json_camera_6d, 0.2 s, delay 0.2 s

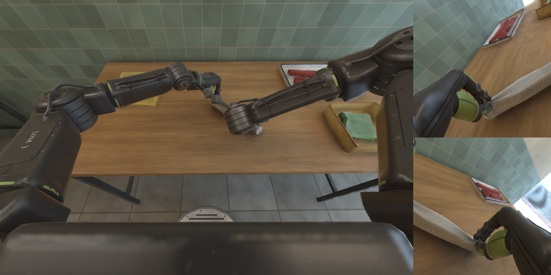R 175 -68 579, 18 32 93, 67 -73 13, 1, tips 12 34 125, 23 48 125, 6 51 126, -10 43 56, -22 42 51. L 40 -180 653, 22 38 90, -68 72 -14, 0, tips 19 -34 125, 25 -49 125, 6 -49 125, -10 -43 56, -22 -42 51. Base. Head 0 57. Camera 541, 0 -54 -84
{"right": {"position": [0.175, -0.068, 0.579], "rotation": [-0.720, -0.603, 0.344, 0.671, -0.730, 0.126], "gripper": 0.001, "thumb": [0.012, 0.034, 0.125], "index": [0.023, 0.048, 0.125], "middle": [0.006, 0.051, 0.126], "ring": [-0.010, 0.043, 0.056], "little": [-0.022, 0.042, 0.051]}, "left": {"position": [0.040, -0.180, 0.653], "rotation": [0.700, 0.579, -0.417, -0.679, 0.720, -0.140], "gripper": 0.000, "thumb": [0.019, -0.034, 0.125], "index": [0.025, -0.049, 0.125], "middle": [0.006, -0.049, 0.125], "ring": [-0.010, -0.043, 0.056], "little": [-0.022, -0.042, 0.051]}, "base": [0.000, 0.000, 0.000], "head": [-0.002, 0.999]}

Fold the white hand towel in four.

{"right": {"position": [0.169, -0.060, 0.580], "rotation": [-0.720, -0.606, 0.340, 0.669, -0.736, 0.105], "gripper": 0.000, "thumb": [0.017, 0.056, 0.117], "index": [0.020, 0.038, 0.121], "middle": [0.005, 0.042, 0.121], "ring": [-0.011, 0.042, 0.056], "little": [-0.022, 0.042, 0.051]}, "left": {"position": [0.033, -0.172, 0.654], "rotation": [0.701, 0.578, -0.417, -0.673, 0.729, -0.120], "gripper": 0.000, "thumb": [0.017, -0.054, 0.118], "index": [0.021, -0.039, 0.122], "middle": [0.005, -0.041, 0.121], "ring": [-0.010, -0.043, 0.056], "little": [-0.021, -0.041, 0.052]}, "base": [0.000, 0.000, 0.000], "head": [-0.002, 0.999]}
